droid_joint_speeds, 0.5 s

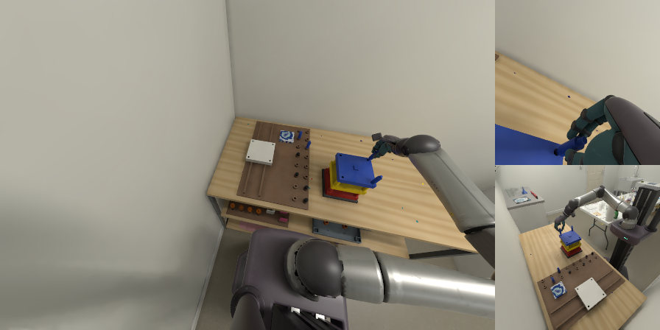R joints 86 74 89 98 82 -50 -144, 560 -291 229, 10 -2 -99, 96 -27 10, 10, tips 14 33 124, 23 58 125, 6 58 126, -10 43 56, -22 41 51. Torso joints 732. Base. Camera 10 166 806, 54 12 -83, 21 -98 0

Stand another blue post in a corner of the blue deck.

[-0.02, -0.01, -0.02, 0.00, -0.02, -0.01, 0.02, 1.00, 0.000, 0.000, 0.000, 0.000, 0.000, 0.000, 0.000, 0.000, 0.000, 0.000, 0.000, 0.000, 0.000, 0.000, 0.000, 0.000, 0.000, 0.000, 0.000]
